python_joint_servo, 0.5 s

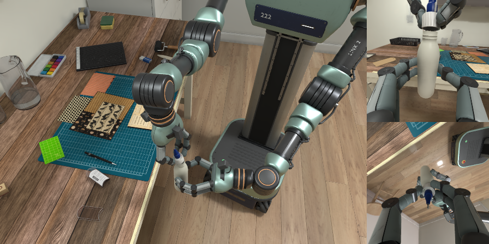R joints 67 -9 39 7 -108 -161, 670 -108 205, -6 17 -98, -99 13 9, 17, tips 0 -18 145, 12 13 146, -12 19 146. L joints 37 -11 39 85 -59 -14, 667 -91 118, 37 -93 -7, -93 -37 0, 32, tips 0 24 145, 12 -25 146, -12 -25 146. Torso joints 686. Camera 1040 124 833, -58 -33 -75, -49 87 0
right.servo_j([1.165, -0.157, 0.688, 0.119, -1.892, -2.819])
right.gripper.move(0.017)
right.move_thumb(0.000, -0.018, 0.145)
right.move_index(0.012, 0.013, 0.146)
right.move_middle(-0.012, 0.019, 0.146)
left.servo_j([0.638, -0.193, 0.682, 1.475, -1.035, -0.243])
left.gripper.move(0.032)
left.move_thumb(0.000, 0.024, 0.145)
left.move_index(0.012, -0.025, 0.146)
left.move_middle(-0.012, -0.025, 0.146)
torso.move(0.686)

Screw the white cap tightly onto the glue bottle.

right.servo_j([1.152, -0.164, 0.697, 0.115, -1.890, -2.814])
right.gripper.move(0.003)
right.move_thumb(0.000, -0.007, 0.141)
right.move_index(0.012, 0.014, 0.146)
right.move_middle(-0.012, 0.004, 0.140)
left.servo_j([0.639, -0.192, 0.681, 1.476, -1.035, -0.244])
left.gripper.move(0.018)
left.move_thumb(0.000, -0.009, 0.129)
left.move_index(0.012, 0.003, 0.135)
left.move_middle(-0.012, 0.003, 0.135)
